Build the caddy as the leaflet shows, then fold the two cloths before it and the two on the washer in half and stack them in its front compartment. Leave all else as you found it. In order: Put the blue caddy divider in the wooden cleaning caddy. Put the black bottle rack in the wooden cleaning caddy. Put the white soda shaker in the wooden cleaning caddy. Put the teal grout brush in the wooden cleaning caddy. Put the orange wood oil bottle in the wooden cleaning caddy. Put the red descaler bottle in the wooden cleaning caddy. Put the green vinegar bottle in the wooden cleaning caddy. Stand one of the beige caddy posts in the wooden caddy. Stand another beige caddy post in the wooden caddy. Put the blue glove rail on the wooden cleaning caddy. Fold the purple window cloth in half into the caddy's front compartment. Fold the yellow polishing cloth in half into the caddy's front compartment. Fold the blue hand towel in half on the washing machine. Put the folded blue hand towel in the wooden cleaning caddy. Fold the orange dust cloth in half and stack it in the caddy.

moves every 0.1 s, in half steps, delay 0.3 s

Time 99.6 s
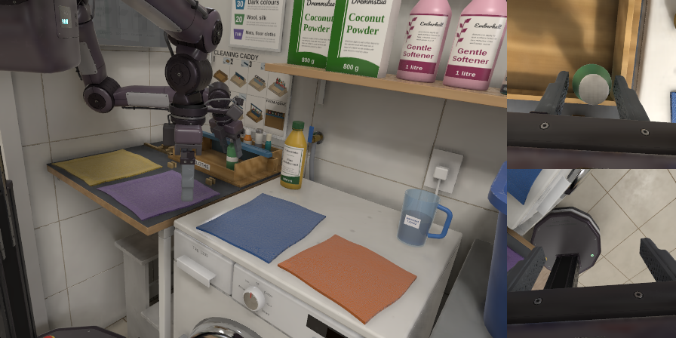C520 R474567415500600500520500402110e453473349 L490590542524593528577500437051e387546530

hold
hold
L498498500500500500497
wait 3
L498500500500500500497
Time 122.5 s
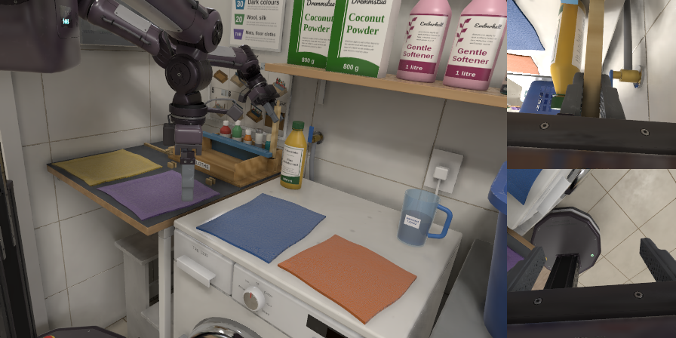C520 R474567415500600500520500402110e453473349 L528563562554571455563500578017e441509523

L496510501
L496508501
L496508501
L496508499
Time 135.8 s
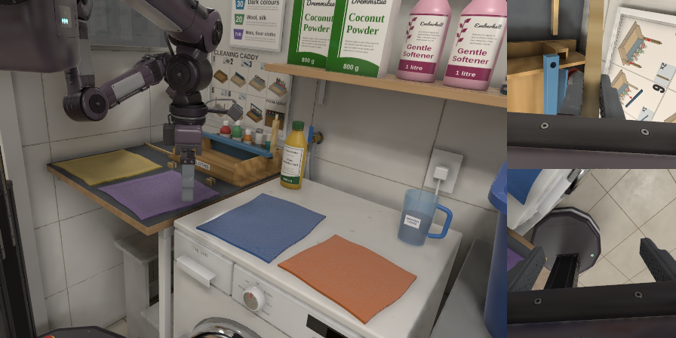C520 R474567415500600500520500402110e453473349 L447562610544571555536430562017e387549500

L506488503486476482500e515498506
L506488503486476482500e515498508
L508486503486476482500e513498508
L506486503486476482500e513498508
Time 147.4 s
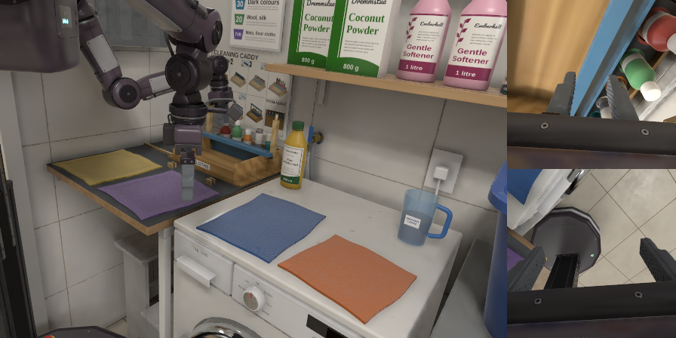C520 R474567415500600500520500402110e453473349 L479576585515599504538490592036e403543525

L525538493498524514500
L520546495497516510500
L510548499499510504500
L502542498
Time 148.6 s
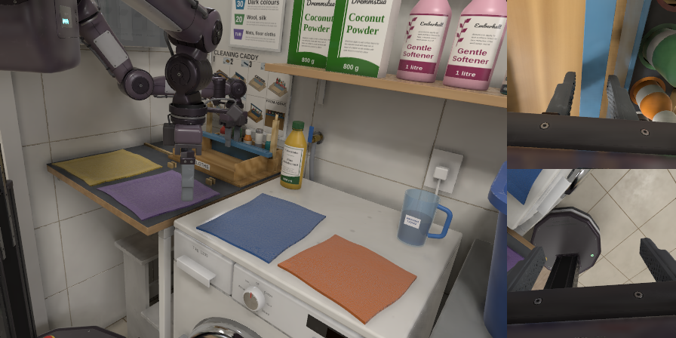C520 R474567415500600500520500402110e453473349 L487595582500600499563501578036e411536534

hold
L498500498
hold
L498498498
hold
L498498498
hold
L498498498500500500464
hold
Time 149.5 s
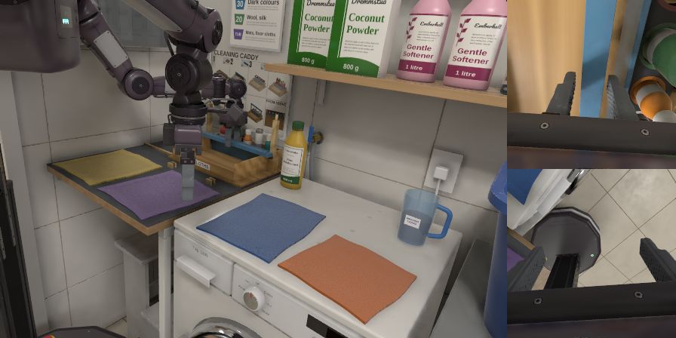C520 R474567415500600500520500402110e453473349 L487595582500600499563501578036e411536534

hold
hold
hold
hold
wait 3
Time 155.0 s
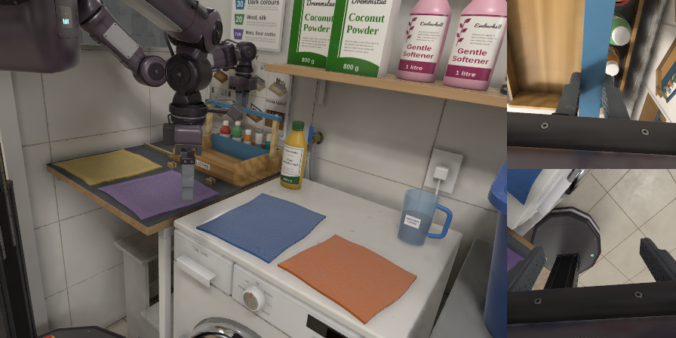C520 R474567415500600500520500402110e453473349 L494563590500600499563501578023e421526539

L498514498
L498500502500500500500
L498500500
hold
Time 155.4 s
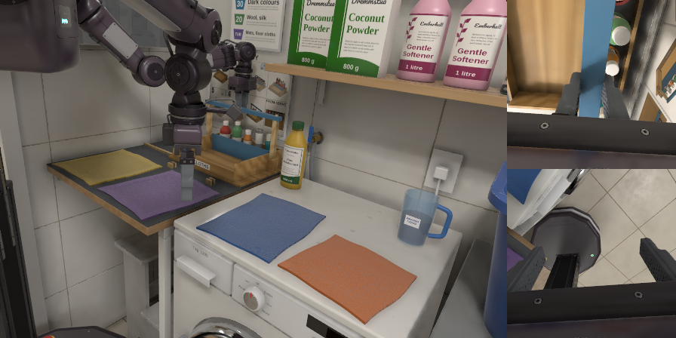C520 R474567414500600500520500402110e453473349 L493563590500600500563500578023e421526539

hold
hold
hold
L498504498
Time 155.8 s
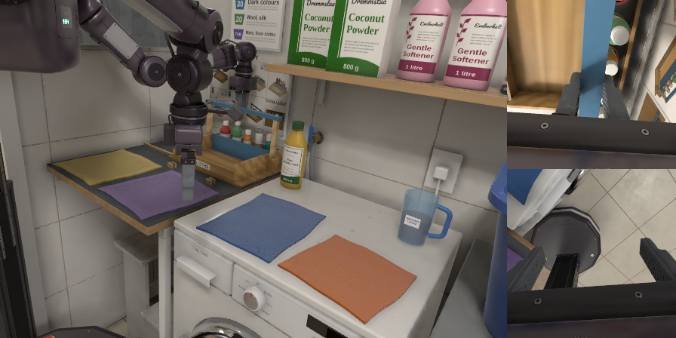C520 R474567415500600500520500402110e453473349 L494563590500600500563500578023e421526539

L498510498
L496514499
L496520499
L498524500498500502500
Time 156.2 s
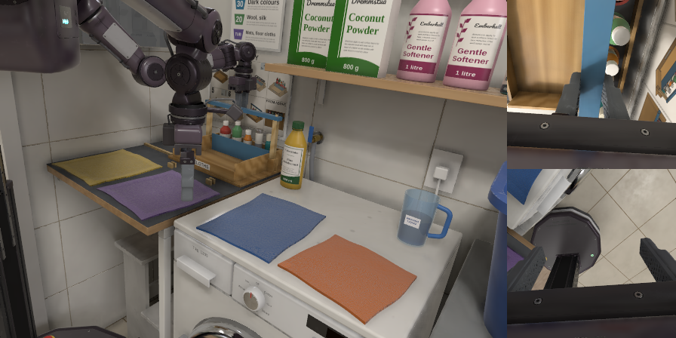C520 R474567415500600500520500402110e453473349 L494563590500600500563500578023e421527539

L498528500
L498530500
L498532500
hold
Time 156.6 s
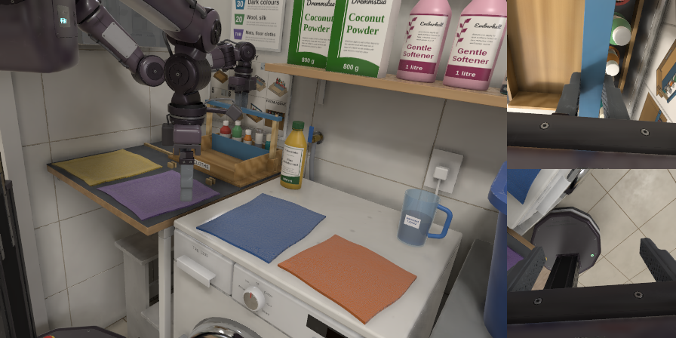C520 R473567414500600500520500402110e453473349 L493563590500600500563500578023e421526540

hold
hold
L496516499
L496504499500500500513
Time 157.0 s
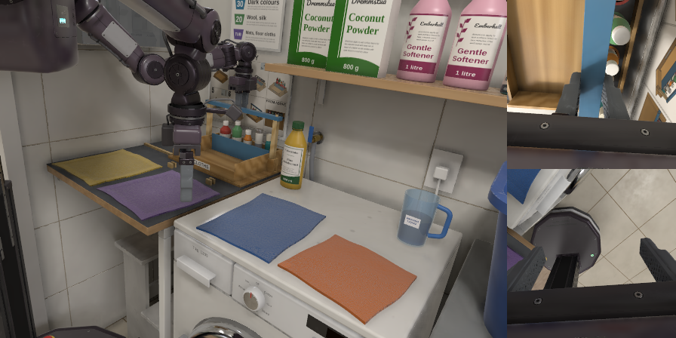C520 R473567414500600500520500402110e453473349 L494563590500600500563500578023e421525540

L496502501
L494502499
hold
L496494497500500500500
hold
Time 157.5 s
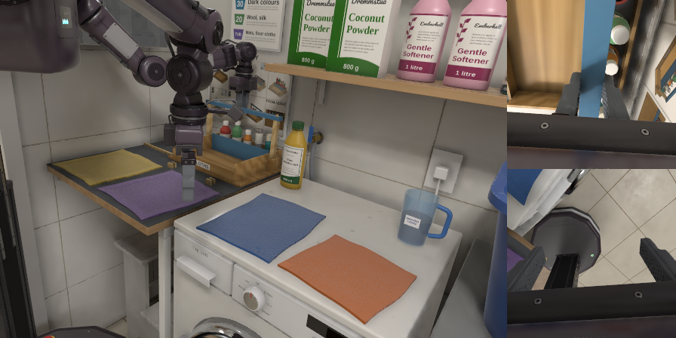C520 R474567415499600500520500402110e453473349 L494564590500600500563500578027e421526539

hold
hold
hold
hold
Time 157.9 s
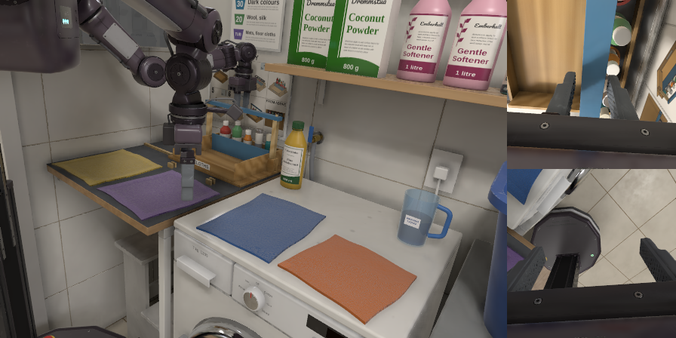C520 R474567415500600500520500402110e453473349 L493564589500600500563501578036e421527539

R496500501500496500500 L496484501
R494502501500492500497 L496470499
R492504501500486500500 L497454496
R490504503500482500493 L495446493502502498504
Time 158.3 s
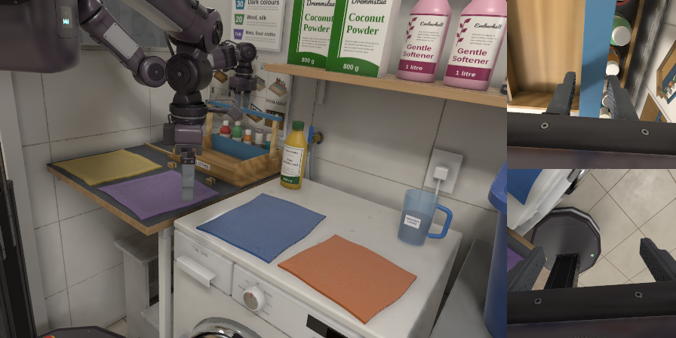C520 R474567415500600500520500402110e453473349 L494564590500600500563501578036e421527539

R489506506500478500500 L484458474509508491500
R487506506500474500491 L471478451516512486507
R487506506500474500500 L461492436520514483500
R486508504500474500497 L461498433520516481503
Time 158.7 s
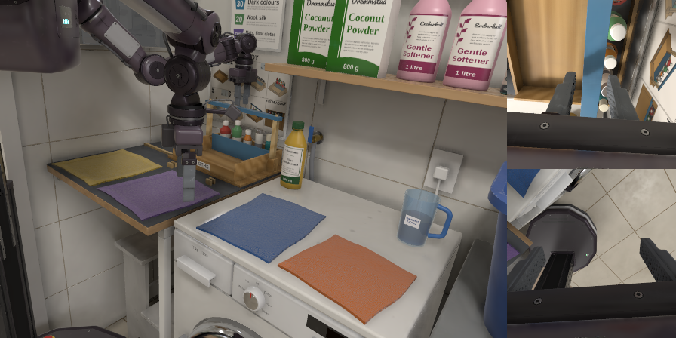C520 R473568416499600500529500404109e453473349 L493555589501600500563499577036e422525539

R486508504500474500500 L462506428514516486500e444548441
R489508506500474498497 L466512424509516491500
R489508508500474498500 L470520421505516495500
R487506508500474500497 L469524419502516500504
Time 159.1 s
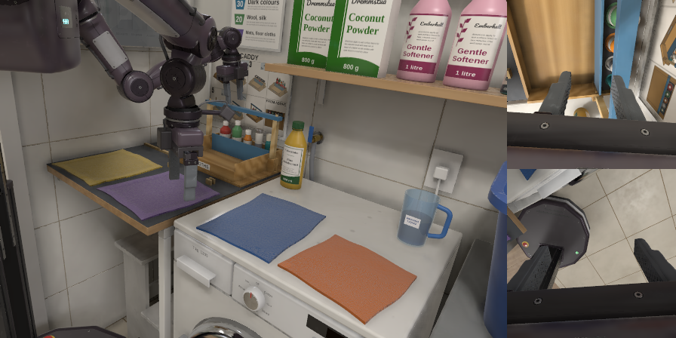C520 R470570417499600500548500412097e455474351 L486552577514598513570480569046e410539527

R487506508500474500500 L469524419498516500500
R487506508500474500496e508494511 L469524419498516500500
R487506508500472500500 L469524419500514500500
R489506506500472500497 L468524422500514500504
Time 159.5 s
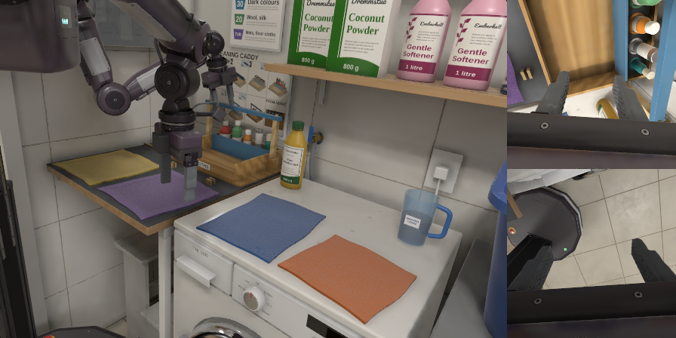C520 R468572418500600500565500424091e456475352 L479556559521596516577473558050e398547515

R489508508500474500500 L468526422498516502500e453506468
R487508508500474500497 L469524419498516502500e456502471
R487506508500474500500 L473522419499514504500
R487506508500474500497 L473522419497512506503
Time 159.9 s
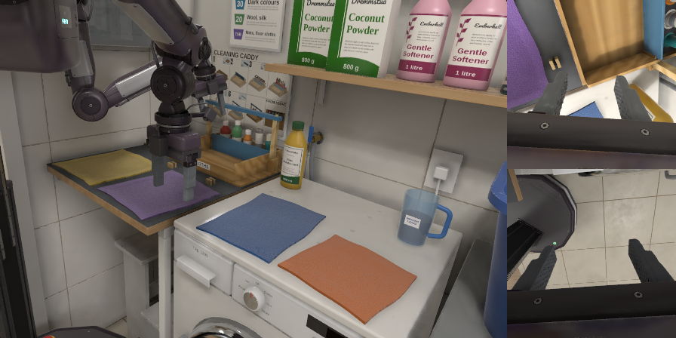C520 R466573420500600500580500439084e457474354 L472561541523596514583473549054e385550507

R489506508500474500500 L473522417495512507500
R489506508500474500497 L473522417495512509500
R487506508500474500500 L473520417497512510500
R487508508502474500496 L473520417497512510500e491498489
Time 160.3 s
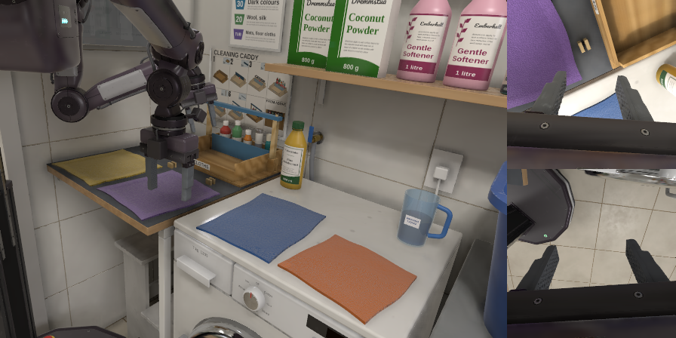C520 R463575422500600500590500457078e458475355 L466566523521597510589477540057e375550503

R487508508502474500500 L473520417495512511500
R487506506500474500497 L473520417495512511504
R487506508500474498500 L473520419495512511500
R487506508500474498497 L473520419495512509505
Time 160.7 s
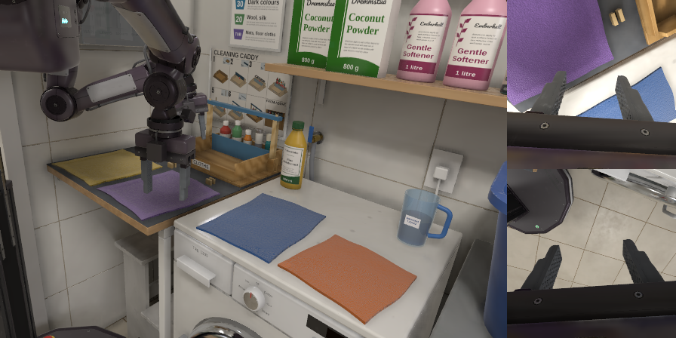C520 R461577423500600500597500476071e459476357 L461571504515599507593484532057e370550502

R487506508500474500500 L476518422495512509500
R489506508500478500500e508498511 L477518430497510508500
R491504507500482500500e508496511 L480514440497508506500
R493502505500484500500e505496507 L484510454497506506500
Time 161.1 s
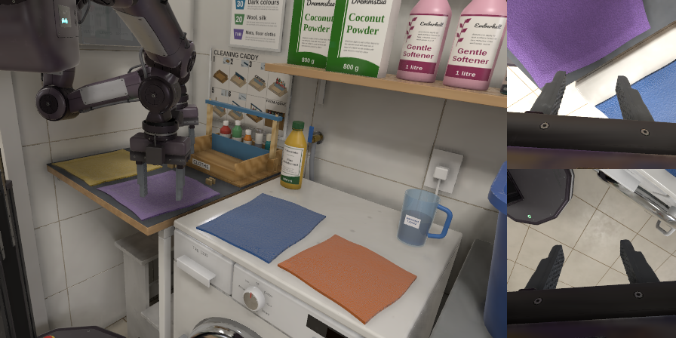C520 R459579424500600500600500497065e460477359 L455576485507600503597492523062e368549501

R495502505500488500500e503498508 L488508467497506504500
R495500505500494500497 L491504477498504502500
L494502489
hold
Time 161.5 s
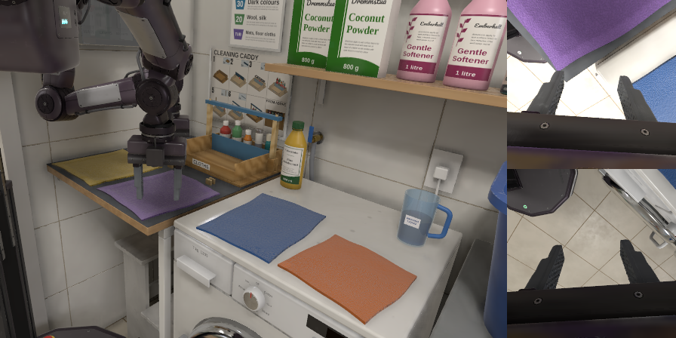C520 R457580426500600500599500513065e462476361 L451579470501600501599499516062e369549498

R498500500
hold
hold
hold
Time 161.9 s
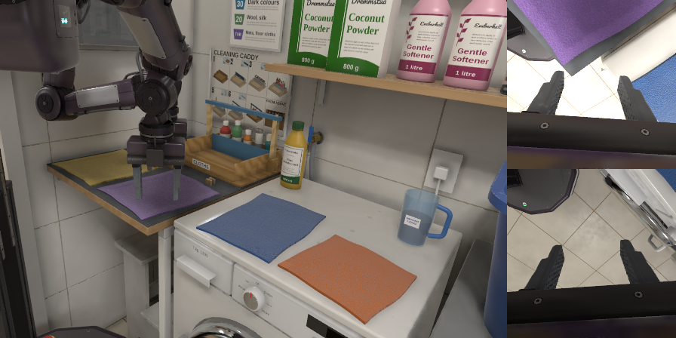C520 R456580426500600500599500515064e462476361 L450580468500600500599500515062e370549498

hold
hold
R496496503 L497500504
hold
R497498504
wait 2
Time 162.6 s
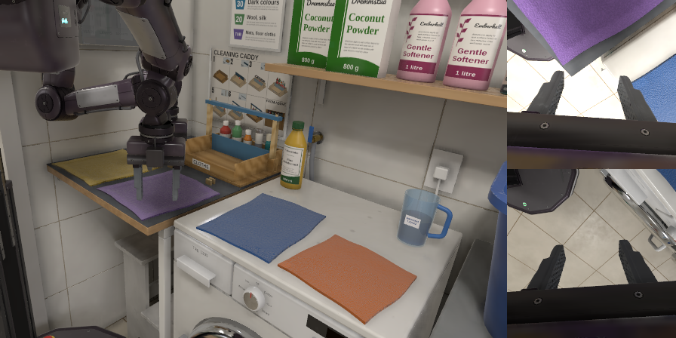C520 R456580426500600500599500515062e462476361 L450580468500600500599500515062e369549498

hold
B500500506
B501500517
B501500530
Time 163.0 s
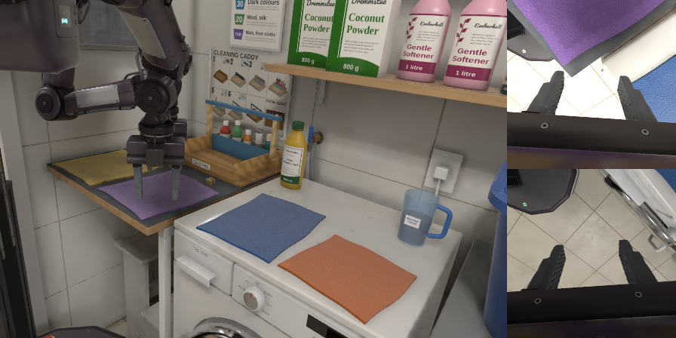C520 R456580426500600500599500515062e462476361 L450580468500600500599500515062e369549498

R498498502498498500500 B501500542
B502501551
R496498503500500498500 B502501559
B502500566
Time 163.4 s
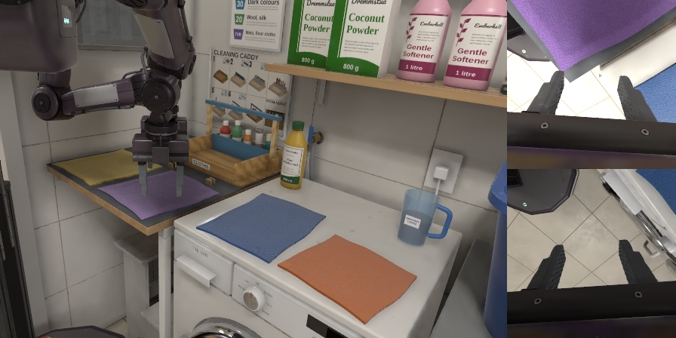C520 R458580433500600500597500524062e470476370 L449580475500600500597500524062e366549498

B502500572
B503501574
B503501574
B502500572
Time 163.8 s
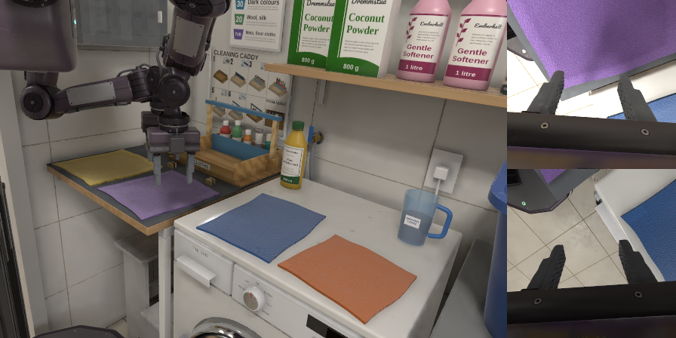C520 R461580450500600500592500540062e481476386 L444580489500600500592500540062e359549497

B502500569
B502501564
B502501557
B502500548
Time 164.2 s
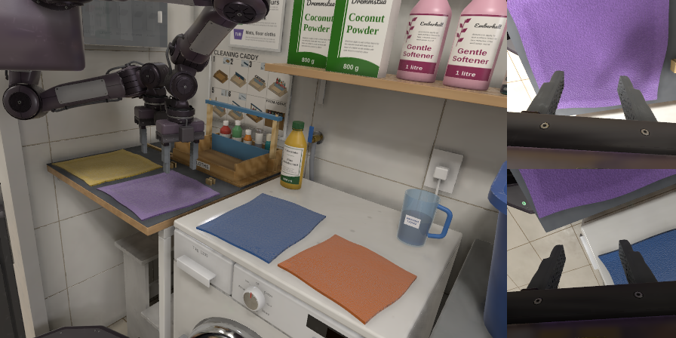C520 R459580471500600500580500560062e494476414 L434580506500600500580500560062e350549494

B501500538
B501500526
B501500514
hold
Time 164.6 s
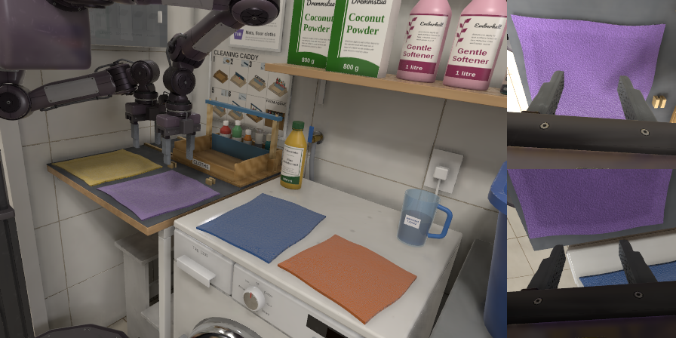C520 R455580487500600500569500573062e499476437 L424580516500600500569500573062e343549491

hold
hold
hold
hold
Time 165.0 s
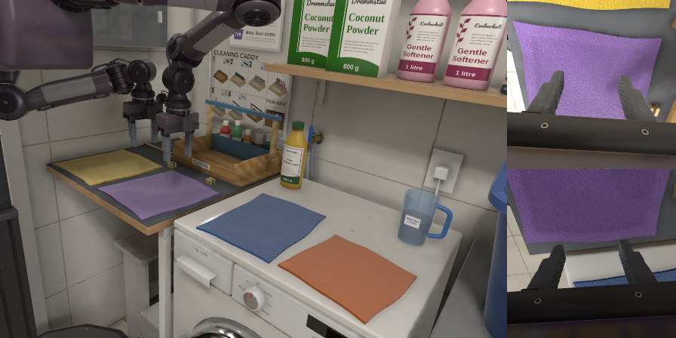C520 R454580490500600500566500575062e500476444 L422580518500600500566500575062e341549490

hold
R498508500e500508500 L498508500e504508501
R498522498e500524500 L498524498e504524501
R498538498e500538502 L496538499e502538502
R498546500e500546502 L496546501e500542502
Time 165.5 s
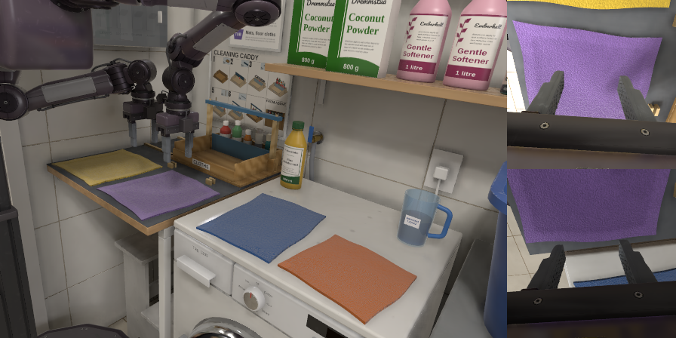C520 R454580490500600500566500575062e500476444 L422580518500600500566500575062e341549490

R496548501e500546502 L498548500e501540504
R496540501e500542502 L498542500e502538502
R498534498e500536500 L498534498e504538499
R498524498e500530498 L496524499e508538497
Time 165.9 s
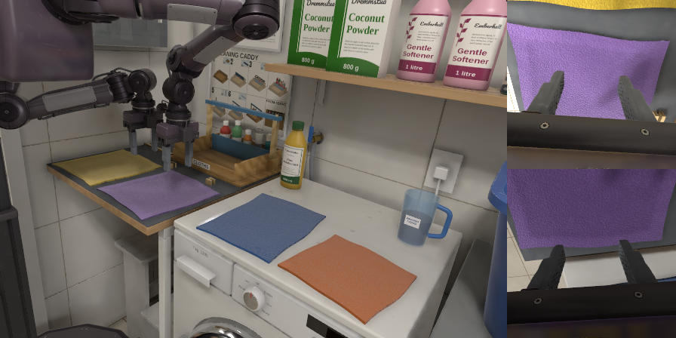C520 R454588490500600500566500575062e500484444 L422588518500600500566500575062e341556490

R496510499e500516498 Le508524497
L498500500
hold
hold
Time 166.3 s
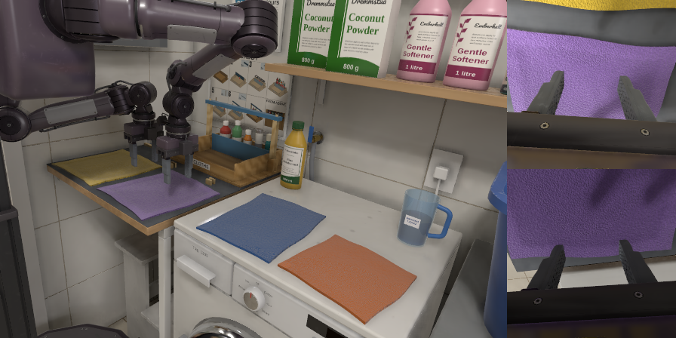C520 R454597490500600500566500575062e500493444 L422597518500600500566500575062e341566489

hold
R498506498 L498506498
R498516498 L498516498
R498524498 L496524499
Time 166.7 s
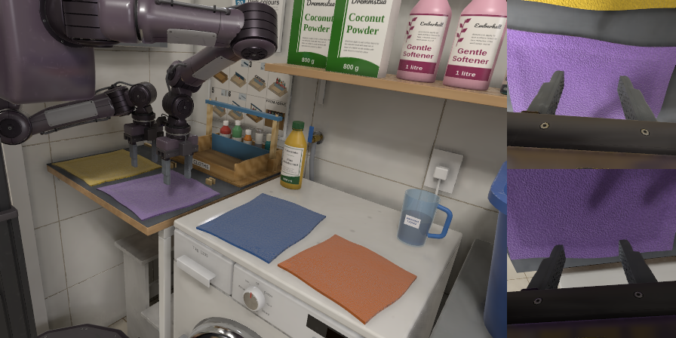C520 R454596490500600500566500575062e500493444 L422597518500600500566500575062e341566490

R496530497500502500500 L496530499500502500500
R496536497 L496536497
R496538499 L497538496
R496534499 L498534498
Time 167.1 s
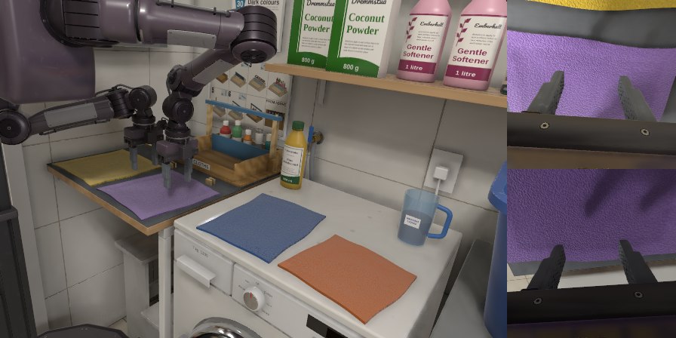C520 R454600490500600500566500575062e500494445 L422600518500600500566500575062e340566491

R496526497500502500500 L496528499
R497518496 L496520499
R498512498 L496514499500502500500
R498506500 L498506498
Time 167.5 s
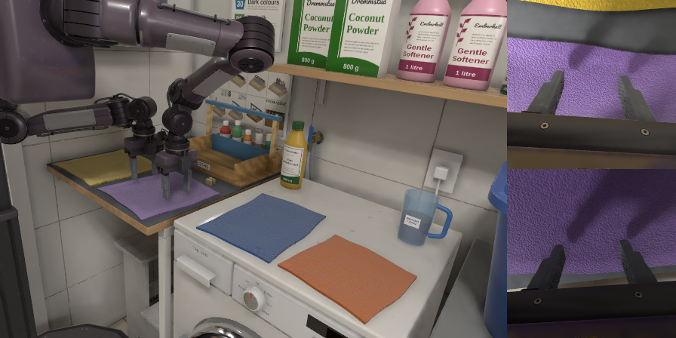C520 R454608489500600500567500574062e499499446 L422608518500600500567500574062e337566493

hold
hold
hold
R496500499 L498502500
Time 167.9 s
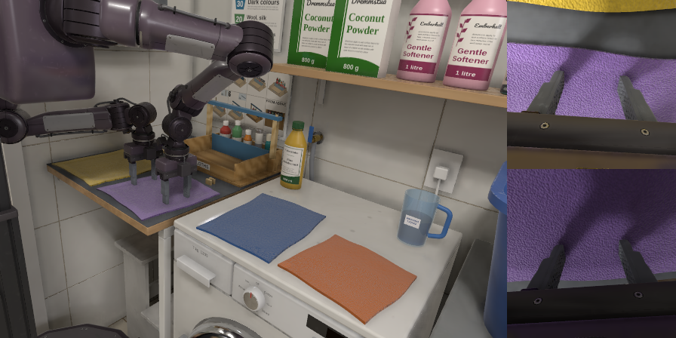C520 R454611489500600500567500574062e499501446 L422611517500600500567500574062e336566494

R496502499
L498502500
R498502500 L498504500
hold
R498502500 L498504500
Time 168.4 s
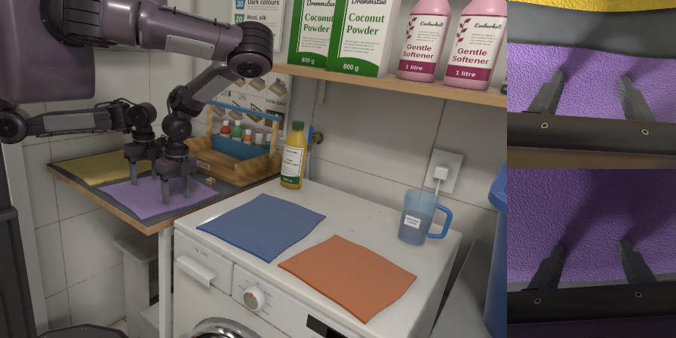C520 R453612489500600500568500574062e499502446 L422612517500600500567500574062e336566495

R498504500
L498506500
hold
R498504500500500500492 L498504500500500500492
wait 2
L498506500500500498504
R498502498
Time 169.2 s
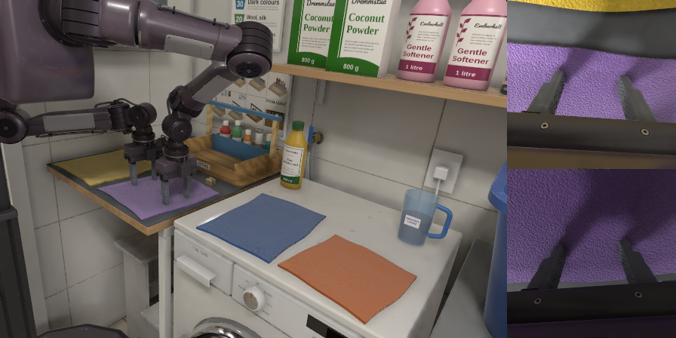C520 R453612489500600500567500574062e499502447 L422612517500600500567500574062e337566495

L498504498500500500500
R498504500500500500494 L498506500500500500494
hold
L496504499500500500493
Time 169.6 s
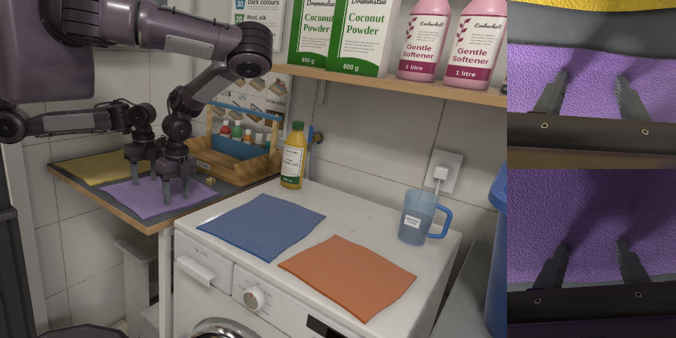C520 R453612489500600500567500574054e499502446 L422612517500600500567500574055e336566494

L496504501500500500504
L498504500
hold
R498504500500500500493 L498506500500500500493
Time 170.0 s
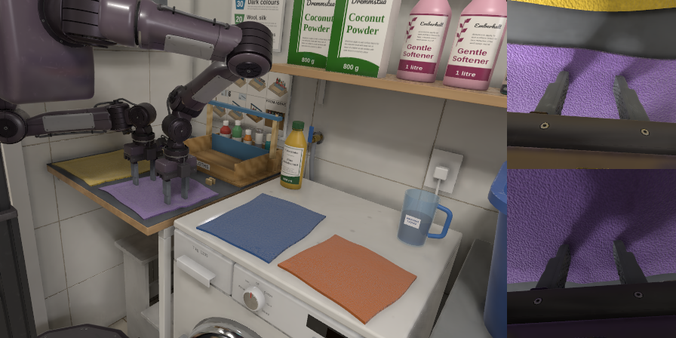C520 R453612489500600500567500574049e499502447 L422612517500600500568500574049e336566494

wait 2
L498504500502500500504
hold
R498506498
R498500500 L498500500
